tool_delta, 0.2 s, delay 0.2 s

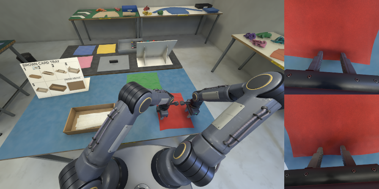R 353 714 375, 0 100 0, -8 0 100, 44. L 144 715 360, -1 100 -1, 7 -1 -100, 44. Base. Camera 735, 0 78 62, 100 0 0

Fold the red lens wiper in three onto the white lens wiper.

R500500504500500500500 L500501504500500500500
